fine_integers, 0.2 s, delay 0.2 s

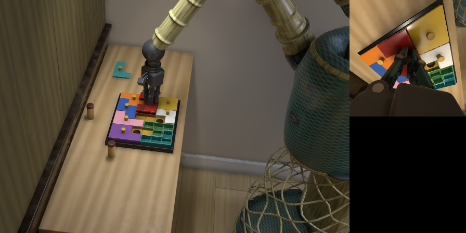R 650 -338 70, 0 1 -100, -37 93 1, 12. Camera 1086 1117 1291, -27 -71 -65, -95 29 7
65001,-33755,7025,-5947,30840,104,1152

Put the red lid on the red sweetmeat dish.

64877,-33854,6464,-6072,30782,-78,0
